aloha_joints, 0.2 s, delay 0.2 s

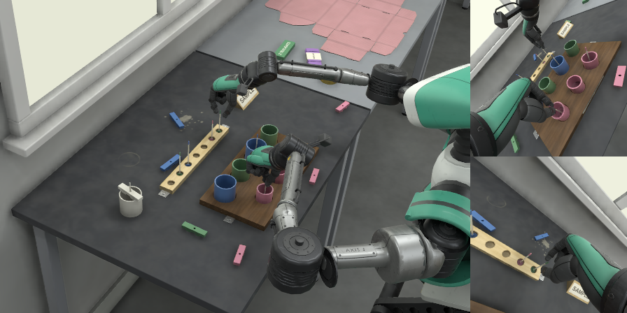R joints 94 28 -71 65 51 -65 39, 753 -158 83, 8 0 -100, 100 -1 8, 5, tips 15 32 125, 15 61 126, 7 44 74, -9 41 66, -21 39 59. L joints 108 46 -93 119 63 -60 52, 519 33 81, 4 -4 -100, -87 50 -5, 0, tips 15 -39 125, 16 -52 126, 6 -43 72, -10 -40 64, -21 -39 58. Torso joints 157. Base. Camera 88 1191 1191, 31 -70 -65, -89 -46 7
[1.884, 0.800, -1.630, 2.071, 1.092, -1.041, 0.903, 0.00, 0.015, -0.039, 0.125, 0.016, -0.052, 0.126, 0.006, -0.043, 0.072, -0.010, -0.040, 0.064, -0.021, -0.039, 0.058, 1.634, 0.484, -1.239, 1.129, 0.887, -1.127, 0.674, 0.05, 0.015, 0.032, 0.125, 0.015, 0.061, 0.126, 0.007, 0.044, 0.074, -0.009, 0.041, 0.066, -0.021, 0.039, 0.059, 0.157, 0.000, 0.000, 0.000]

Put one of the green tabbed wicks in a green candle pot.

[1.884, 0.800, -1.631, 2.071, 1.091, -1.041, 0.903, 0.00, 0.015, -0.038, 0.125, 0.017, -0.053, 0.125, 0.006, -0.043, 0.072, -0.010, -0.040, 0.065, -0.021, -0.039, 0.058, 1.635, 0.484, -1.239, 1.129, 0.887, -1.128, 0.674, 0.00, 0.015, 0.041, 0.125, 0.017, 0.054, 0.126, 0.007, 0.043, 0.073, -0.009, 0.041, 0.065, -0.021, 0.039, 0.059, 0.157, 0.000, 0.000, 0.000]
